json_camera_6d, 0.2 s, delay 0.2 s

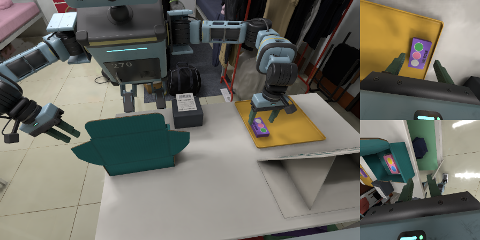R -363 54 606, 48 56 68, -87 42 27, 35. L 320 1 720, 2 69 73, -99 10 -6, 74. Base. Camera 586, -3 -69 -72
{"right": {"position": [-0.363, 0.054, 0.606], "rotation": [0.140, 0.715, -0.685, -0.866, 0.423, 0.265], "gripper": 0.035}, "left": {"position": [0.320, 0.001, 0.720], "rotation": [0.115, 0.720, -0.684, -0.993, 0.100, -0.061], "gripper": 0.074}, "base": [0.000, 0.000, 0.000]}

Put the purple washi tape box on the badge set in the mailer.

{"right": {"position": [-0.362, 0.055, 0.606], "rotation": [0.140, 0.715, -0.685, -0.867, 0.423, 0.265], "gripper": 0.035}, "left": {"position": [0.322, 0.019, 0.740], "rotation": [0.100, 0.720, -0.686, -0.995, 0.089, -0.051], "gripper": 0.074}, "base": [0.000, 0.000, 0.000]}
